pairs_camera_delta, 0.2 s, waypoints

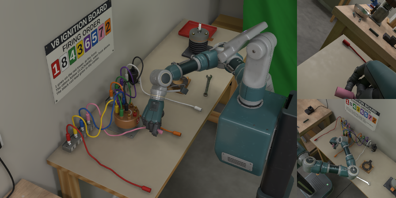R 33 136 1630, 2 82 58, -33 55 -77, 3, tips 17 34 106, 19 58 108, 7 45 63, -11 43 56, -22 42 51. Base. Camera 1209, 0 -77 -64

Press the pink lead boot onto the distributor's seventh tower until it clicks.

position x=-10 y=-33 z=+5 rotation rx=+1.9 ry=-10.6 rz=+8.0 grip=-3 thumb thumb_x=+2 thumb_y=+15 thumb_z=-8 index index_x=+2 index_y=-15 index_z=-9 middle middle_x=+0 middle_y=-1 middle_z=+0 ring ring_x=+0 ring_y=-1 ring_z=+0 little little_x=+0 little_y=+0 little_z=+0
